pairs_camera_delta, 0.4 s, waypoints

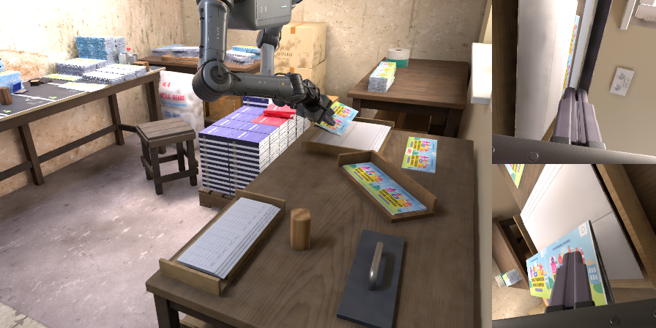R 318 -157 1467, 59 42 68, -52 85 -7, 0. L 337 -218 1647, 87 37 -32, 17 -84 -51, 1. Base. Camera 619, -3 -90 -43

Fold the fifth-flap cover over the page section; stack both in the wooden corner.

R: position x=-72 y=+19 z=-42 rotation rx=+7.9 ry=+19.6 rz=-5.0 grip=+22 | L: position x=+84 y=-18 z=-8 rotation rx=+0.6 ry=-11.3 rz=-3.3 grip=-1 | base forward=+0 left=+0 turn_left=+0.0
